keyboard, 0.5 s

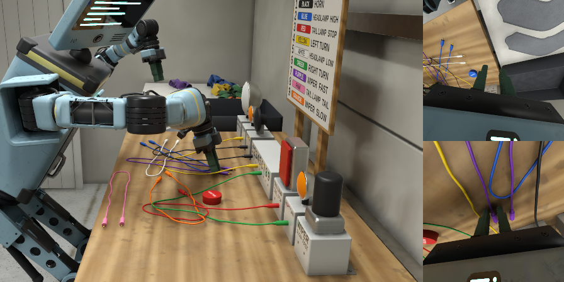R 28 501 1326, 33 94 -8, 27 -2 96, 18. L -212 302 1845, 23 97 -12, 45 1 89, 26. Base. Camera 519, 1 30 96, 100 -3 0

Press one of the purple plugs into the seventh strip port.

R> d22 f3 s9
